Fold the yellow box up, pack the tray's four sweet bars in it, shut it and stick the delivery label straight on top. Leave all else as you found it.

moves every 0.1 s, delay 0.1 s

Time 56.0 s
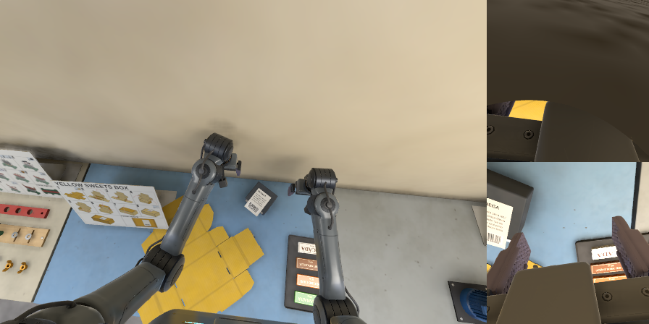C569 R555699291500600500599500489094e553650201 L477681311500600500599500489094e439647231

hold
B498503500
B491512500
B483524500
B475534500
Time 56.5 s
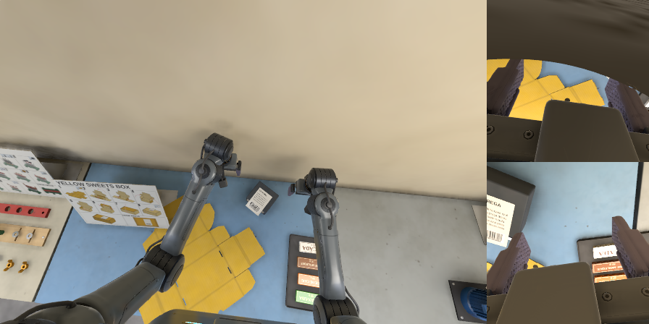C569 R562700290500600500600500490094e561650200 L483682308500600500600500490094e447648229

B469542500
B466547500
B465548500
B466546501
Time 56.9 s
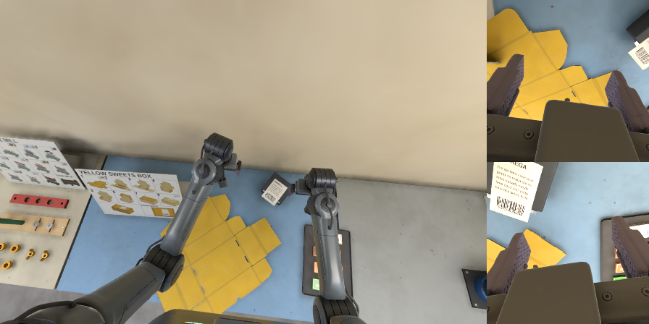C568 R556701293500600500599500490094e557651204 L477683312500600500599500490094e443648234

B470540501
B476533500
B483523500
B492512500
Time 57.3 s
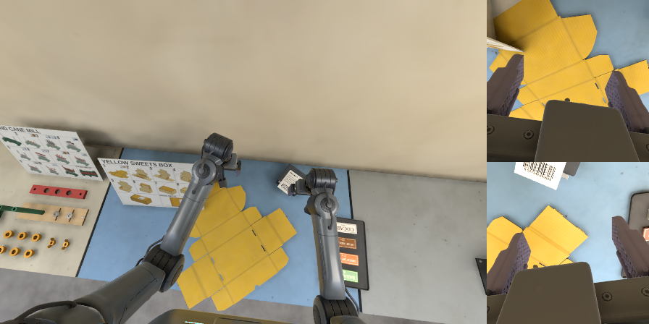C569 R555700293500600500600500490094e555651204 L477682312500600500599500490094e441648233

B498502505
B501499518
B501499535
B500500549
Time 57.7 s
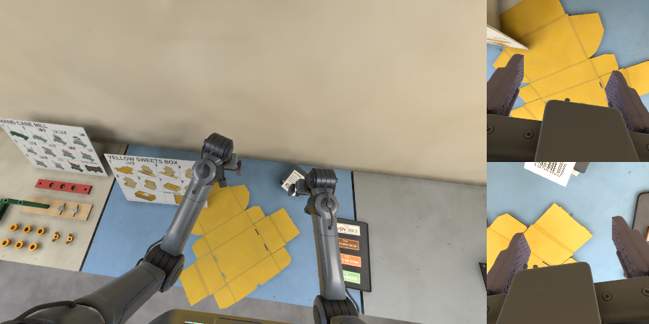C569 R558700292500600500599500490094e555651201 L479683311500600500599500490094e442648232

B500500559
B500501564
B500501563
B499500557
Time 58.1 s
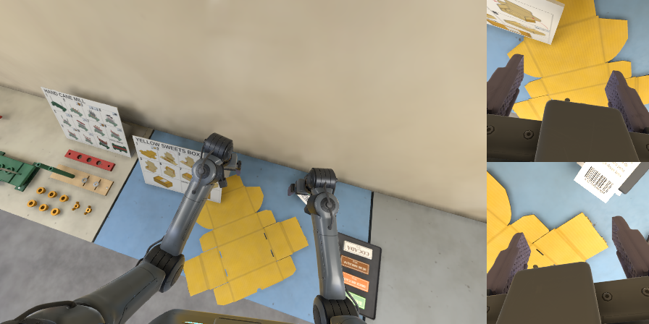C569 R560703294500600500600500492094e560653202 L481685311500600500600500492094e446651231

B499500545
B500500530
B501500513
hold
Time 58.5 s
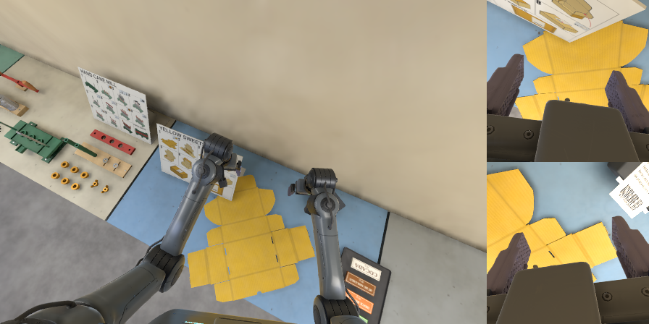C569 R561703292500600500600500490094e560653201 L483685310500600500600500490094e446651230

hold
hold
hold
hold
R503490497511501496486 L492502497511498500486
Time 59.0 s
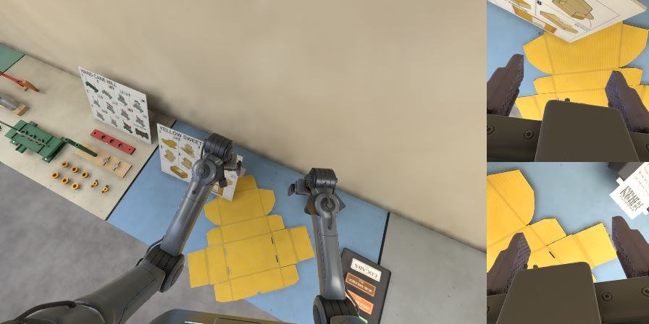C569 R562703291500600500600500490094e560653201 L483685310500600500599500490094e446651230

R506480495522501492500 L485503494522497500500
R505482490526500492500 L482504488524498499500
R505485493527498494500 L483502491525499497500
R504489491527496499500 L482501490524501494500
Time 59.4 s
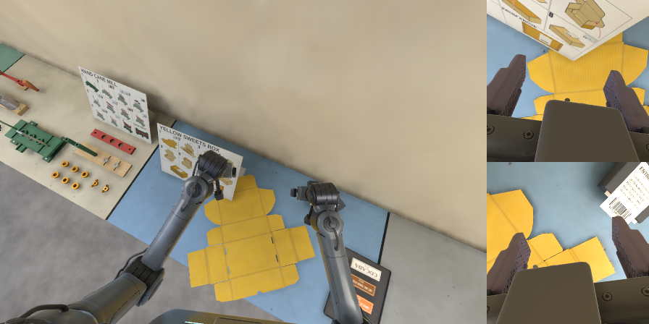C569 R564696289509596526599494488094e572651186 L478686308500597525600502493082e429652221

R503494488526494503500e518477444 L481502486523504491500
R502497486524491507500e520472448 L479503482520507488500
R502497484520487511500e529468458 L477503480516510485500
R501498479512485516500e536469474 L477504476509513483500e453465457
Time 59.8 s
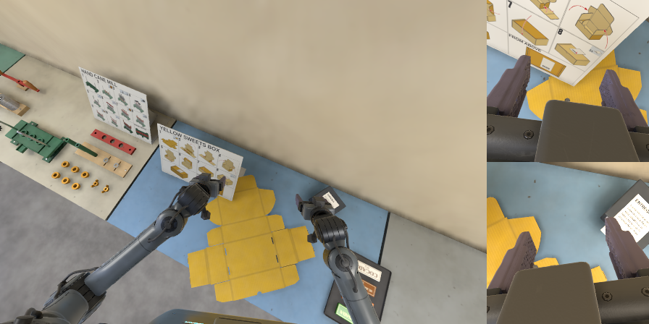C569 R565693285502579561600500496080e586641164 L469686302513582556599493487080e396643210

R499499477503484519500 L475505474501515483500e447456481
R499500477494485519500 L474505473492514485500e451455501
R502502474486487518500 L474507470484513488500e459459513
R503502474479491514500 L474508471479510492500e469466522
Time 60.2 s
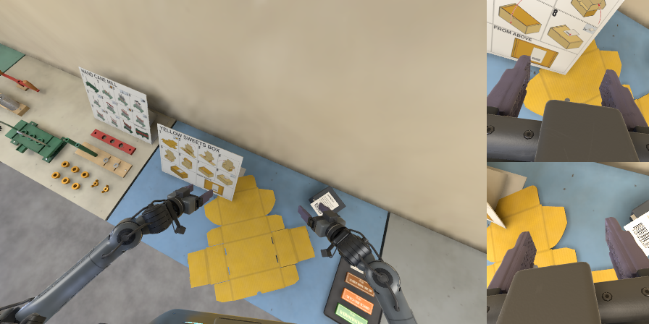C569 R565692275469572563595525518080e603629158 L459689290544573552590469468080e375626199

R504502476475495510500 L474508473476506496500
R506502477473498505500 L474507476475503501500
R506503478472501501500 L474507477475500505500
R506502480472504498500e523493542 L475507479476498509500
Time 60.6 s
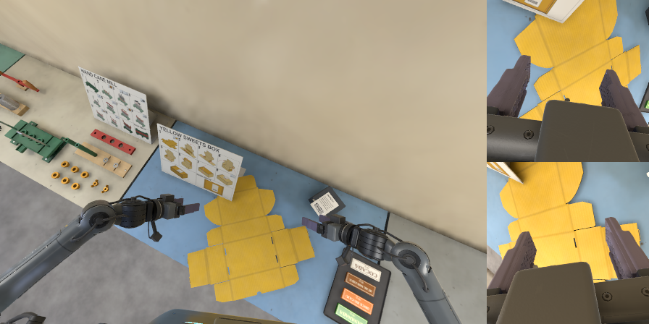C569 R566693264452582532588546513080e617623171 L448692277553582521584452473080e365613208

R506502480474505495500e525487545 L477506481478496511500
R507501488483504495500e517488531 L485504489486497508500
Re506495513 L493502497
hold
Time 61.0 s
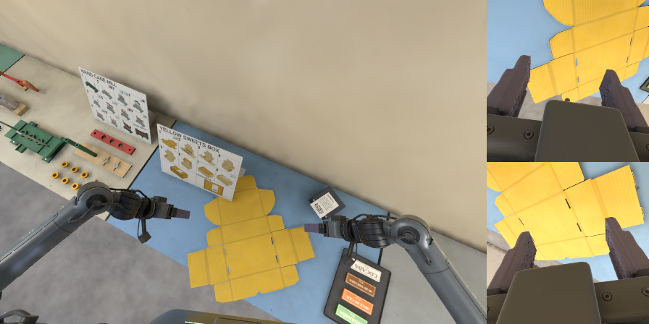C569 R568694256458591506590542492080e626619186 L440694269543590497590457490080e364612217

R501500500
hold
hold
hold
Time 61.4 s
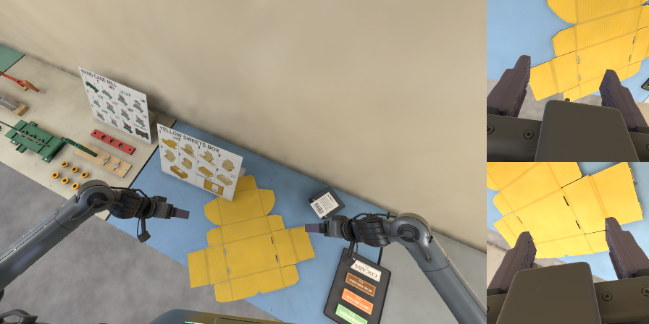C569 R569694256458591505590542491080e627619187 L439694269542591496590458491080e364612217

L500500501
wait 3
R500504500e500505501 L500504500e500505500
R500512500e500513501 L500512500e500513500
R500520500e500520501 L500519500e500520500
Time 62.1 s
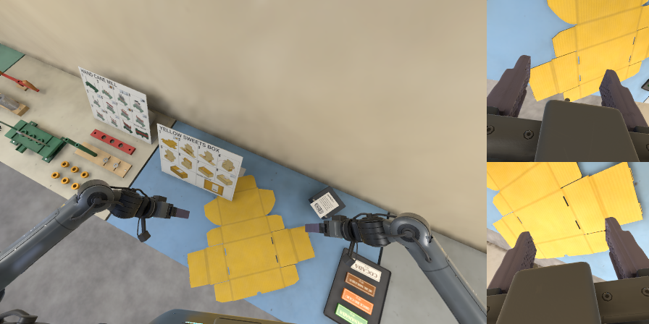C569 R569695256458591505590542491080e627619187 L439695269542591496590458491080e365613217

R500524500e499523501 L500524500e501523500
R500526500e498523500 L500526500e502524500
R500524500e499522500 L500524500e501522500
R499520500e500521500 L500520500e500520501
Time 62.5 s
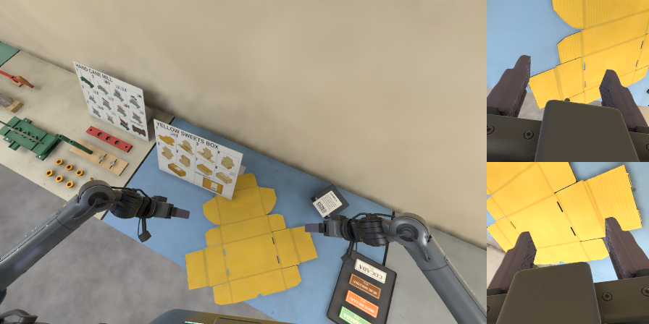C569 R568689255458591504590542491080e626614187 L438689268542591496590458491080e365608216

R499514500e502518501 L500514500e498518501
R500507500e502510501 L500506500
hold
hold
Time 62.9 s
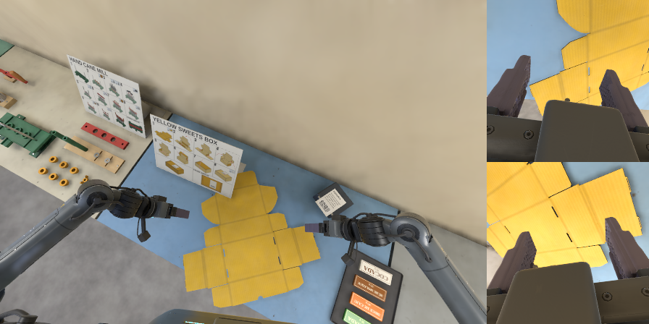C569 R569693256458591504590542492080e628618188 L440693269542591496590458491080e365612217

hold
hold
R481501517506494505460e498504512 L504509508503508503460
R463502534513487510500e490515520 L508518516507516505460
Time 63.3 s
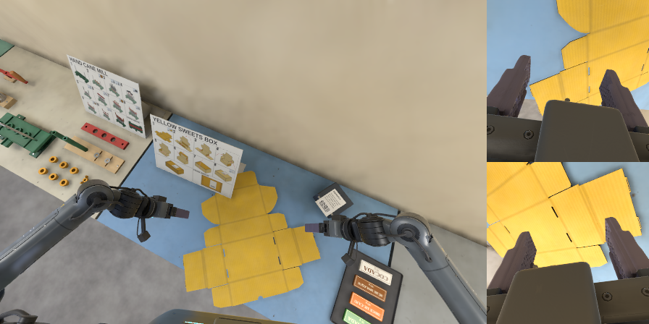C569 R568693257457590505590543493080e628618188 L440693269541591496590459489080e365612217

R457502542516485511500 L511520521509519506460
R455502539516485512500 L509520518509519506500
R455502538516485512500 L509520518509519506460
R457501539516485511500 L510520519509519507460
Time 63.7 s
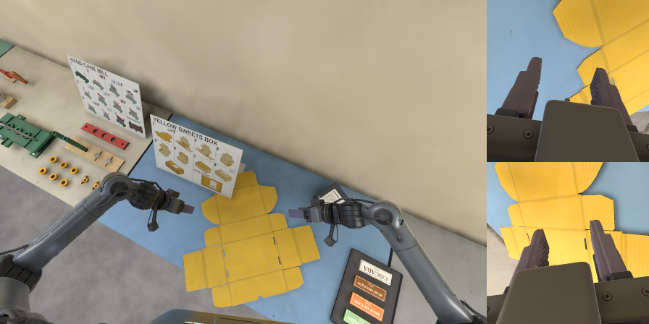C569 R549695274440579513579556525042e620627198 L444703277532595497586469459050e373621224

R457501539516485511500 L510520520509518507460
R457501538516485512500 L510520520509518506460
R457501537516485512500 L509519518509519506500
R458501536516485511500 L509518518509519506500
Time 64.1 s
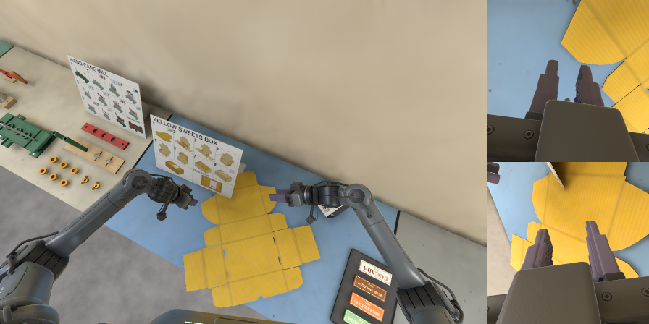C569 R529695291424563514559559555040e608636212 L448712286523597502572485433016e381628231

R463501532516485511500 L508516516509517506500
R467501526515486511500 L507516514508515505500
R463507521510491507500 L510524515505510503500
R458514518 L512532517
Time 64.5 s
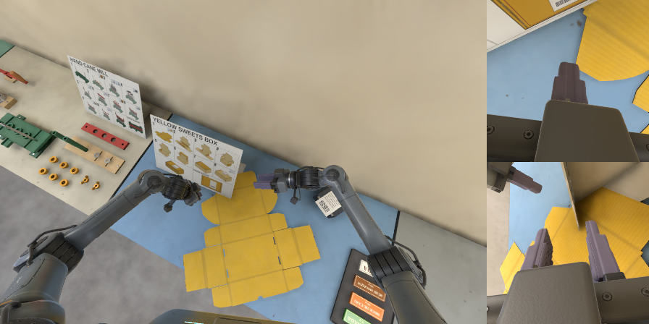C569 R513696304412547508535552578040e596638230 L452720293516598509554499416000e387631236

R460516512501500500500 L511529513
R469515506 L508522508
R483509502 L503512504
hold
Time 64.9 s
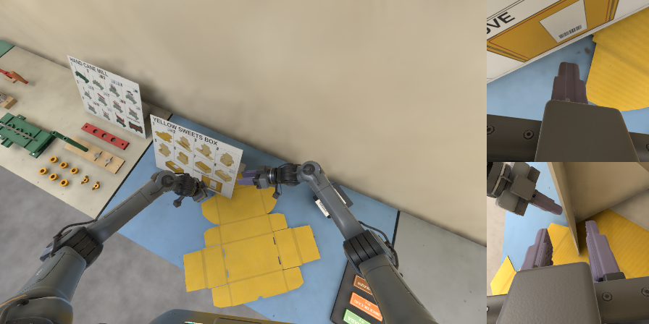C569 R497702308411545508533551579040e582639240 L456731298516598509553500415000e395635240

R501501500500500500500
hold
L500500500
R499500500 L501501500
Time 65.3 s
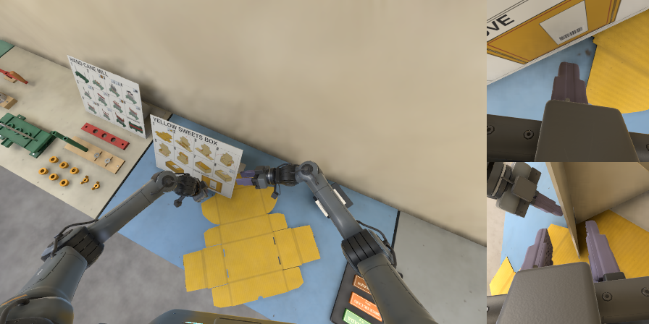C569 R497703309411545508533551580040e581639240 L456731298516598510553500415000e396635240

R493504501 L502507500
R487508503 L502512501
R484509503 L501511501
R486508502 L501507500
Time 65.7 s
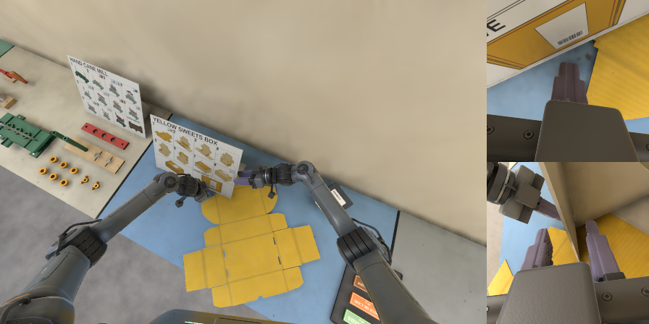C569 R493705309411545508533551579040e578639242 L456735299516598510553500415000e397636240

R489506501 L500505499
R492504501500500499460 L500504499
R495502500 L500503500
R498501500500500500500 L500504500
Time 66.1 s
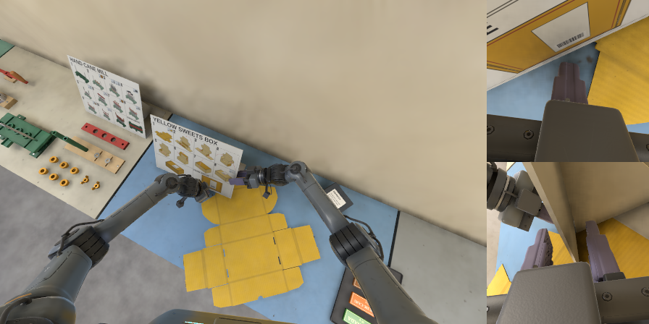C569 R488707310411546508533551580040e573638244 L457737299516598510553500415000e398637240

hold
hold
hold
hold
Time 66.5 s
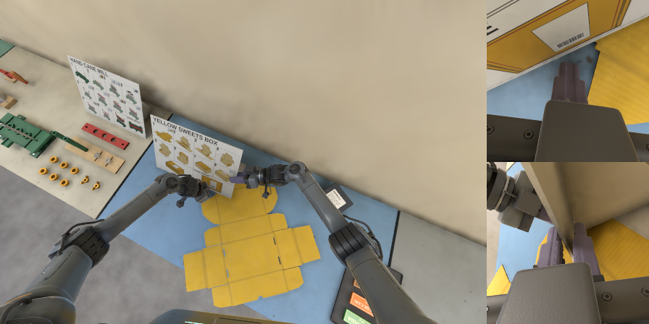C569 R488708310411546508533551579009e573638244 L457737299516598510553500415000e398637240

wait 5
R502500500
hold
hold
hold
L501502500
L502500500
L504500499
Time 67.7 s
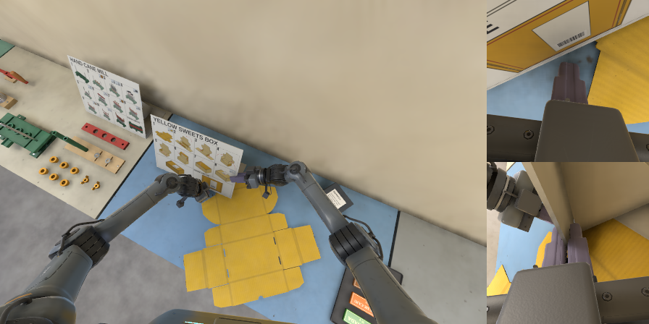C569 R488707310411546508533551580007e573638244 L457737299516598510553500415000e399637240

L507500497
L508500496
L508500497
hold
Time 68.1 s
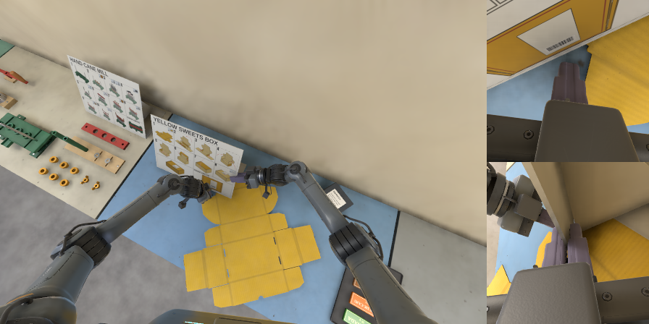C569 R488707310411546508533551579007e573638244 L459737297516598510553500415000e399637240

hold
L500500500
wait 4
L500500499
hold
hold
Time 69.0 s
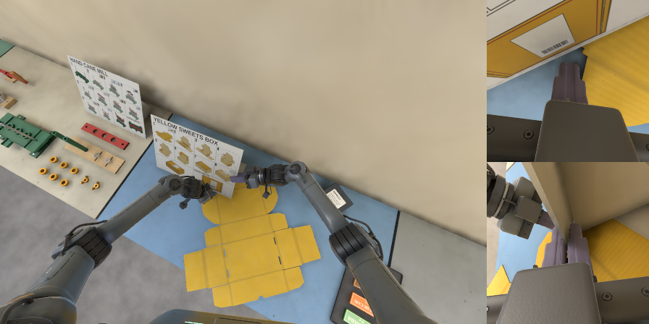C569 R488708310411546508533551579007e573638244 L460737297516598510553500415000e400638240

hold
L501501500
L503501499
L505500499
L506500498
L505500498
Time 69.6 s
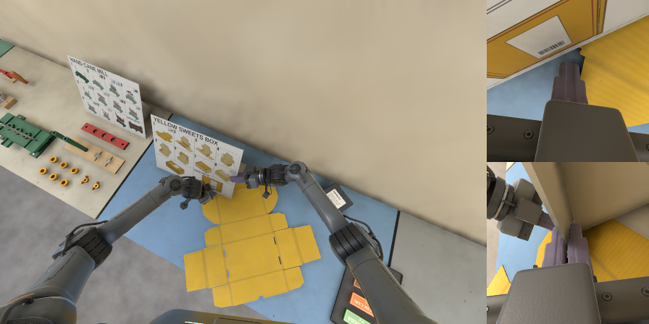C569 R488708310411546508533551579007e573638244 L461737297516598510553500415000e400638240

L505500498
L505500498
L506500497
L507500497500500499500
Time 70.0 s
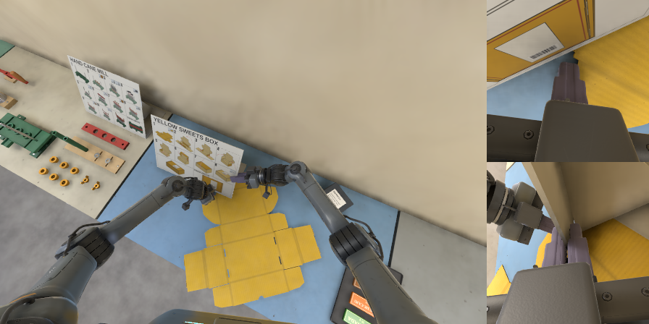C569 R488708310411546508533551579007e573638244 L463737296516598510553500415000e401638240

L508500497
L508500497
L510500496
L510500496
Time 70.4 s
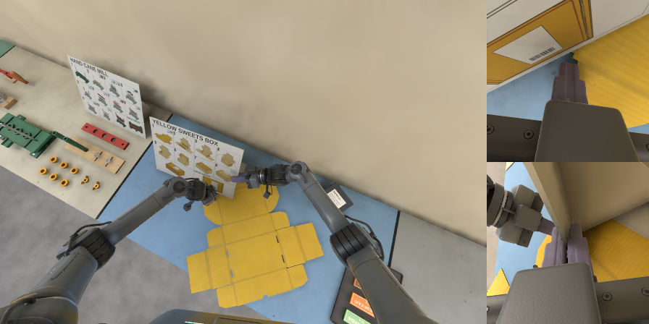C569 R489708310411546508533551579007e574638244 L464737295515598510553500415000e402639239

L511500496
L510500496
hold
hold
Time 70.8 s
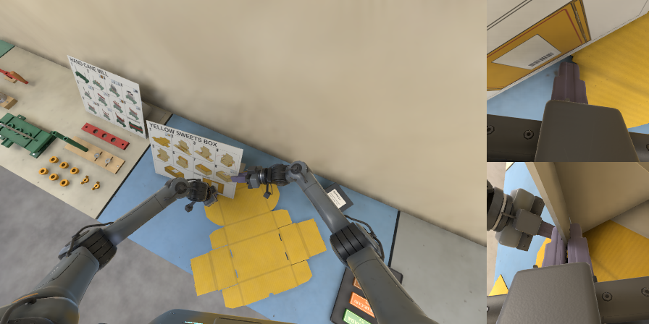C569 R489708310411546508533551579007e574638244 L466737295515598510553501415000e402639239

hold
hold
L498493495
R496500500500500500529 L491484491
L487475483
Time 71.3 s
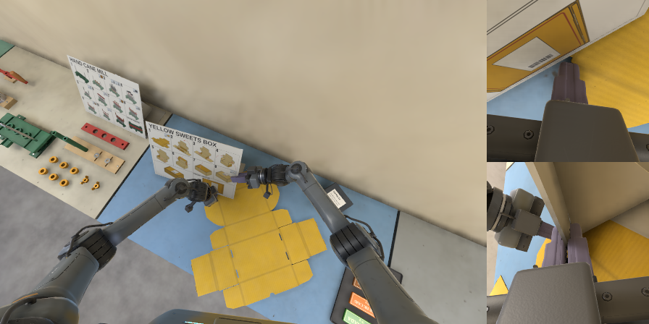C569 R489708310411546508533551579007e574638244 L466735294516598510553500415000e401639239

L490471478500498500500
L495480476498490500500
R502499499 L497491477497481501500
R515493498 L498497475496474502500
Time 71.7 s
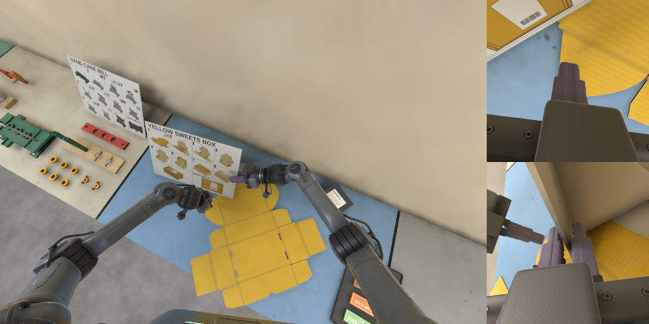C569 R488707310411546508533551579021e573638245 L462725285516598510559499419000e393636232

R529487496500500499465 L498500470495471502500
R539487492499501497500 L499501468495471501500
R542490487497503494500 L499501468496470501500
R539499483494507487500 L499500467496470502500e503506472
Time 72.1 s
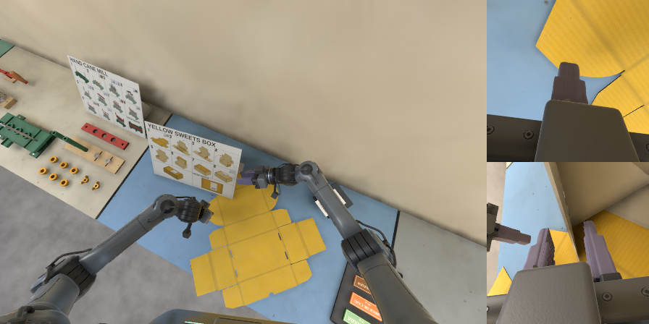C569 R499703308413548508535550579036e583639239 L461724273509599509587496450000e393639220

R537507480492510479500 L499500466495471502500
R537510478491512476500 L498500468495471502500
R540510476490512476500 L498501468496470502500
R542510474490512476500 L499501472496470502500
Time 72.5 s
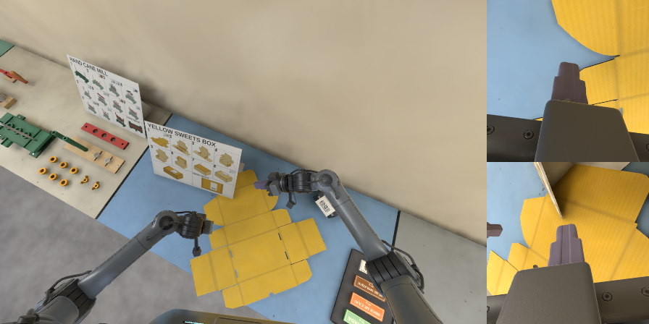C569 R517704300431571513559545567000e596640226 L461724258503600505600497494000e396641207

R542509474490511476500 L499502476496473501500
R543509473490511476500 L504512474497484501500
R542509474490511476500 L505521472499495501500
R536508476490511475500e504491518 L502515482
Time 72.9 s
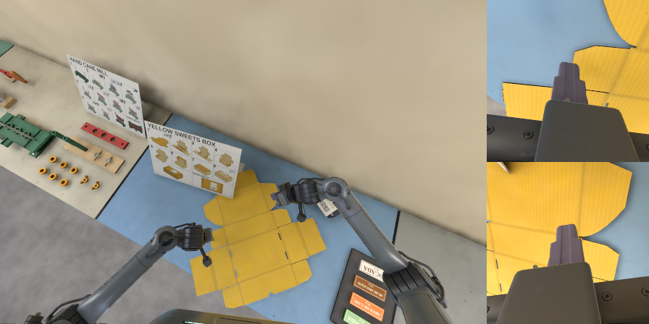C569 R533708290459591511581530551000e604637221 L461725248501600500596499530000e398641195

R531509481490511476500e503486531 L499505494
R533517483493508483500e510484522
R534529480496504490500e514489501
R529542481497502495500e510498488
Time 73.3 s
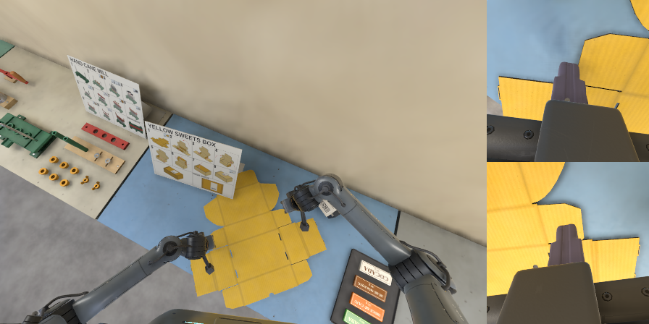C569 R551713279496600502594503533000e607632229 L462730242500600500595500531000e394639198

R520547487 L500500499
R510531495
hold
R500500501
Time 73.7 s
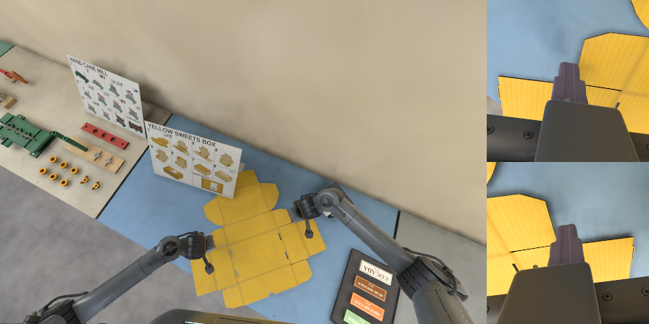C569 R560730273500600499595500531000e610632224 L462730241500600500595500531000e394639198

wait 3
R499500500
hold
R499500500
hold
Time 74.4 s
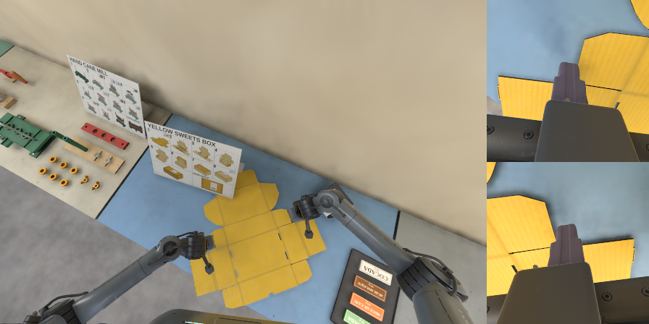C569 R560730273500600499595500531000e610632224 L462730241500600500595500531000e394639198

hold
R497509501 L500509500
R495518501 L499518501
R496518499 L498517501
R498512499501499500500 L500512501
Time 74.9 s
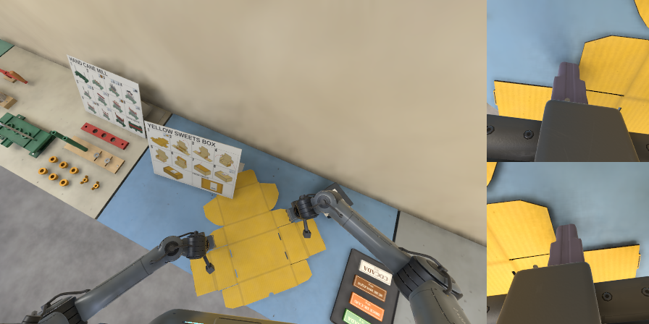C569 R559734273500600499595500531000e608633225 L462734241500600500595500531000e394640200

R497505499 L504506500
R494501498 L506501502
R494501498 L506501502
R495501498 L506501502e502501505
